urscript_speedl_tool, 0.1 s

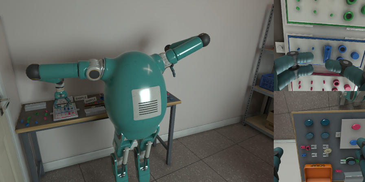R 266 502 1579, 1 100 0, -92 1 -40, 126, tips 0 -75 146, 12 74 147, -12 74 147. L -560 684 1315, -1 100 1, 92 0 39, 17, tips 0 18 129, 12 -17 131, -12 -17 130. Base. Camera 722, 1 38 93, 100 -1 0

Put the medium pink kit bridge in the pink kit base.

speedl(in_tool([0.000, 0.000, 0.000, 0.00, 0.00, 0.00]), a=5) # right
rq_move(0) # right
set_thumb([0.000, 0.000, 0.000]) # right
set_index([0.000, 0.000, 0.000]) # right
set_middle([0.000, 0.000, 0.000]) # right
speedl(in_tool([-0.077, -0.197, -0.016, -0.02, -0.03, -0.19]), a=5) # left
rq_move(213) # left
set_thumb([0.000, 0.000, 0.000]) # left
set_index([0.000, 0.000, 0.000]) # left
set_middle([0.000, 0.000, 0.000]) # left
set_base([0.000, 0.000, 0.00])
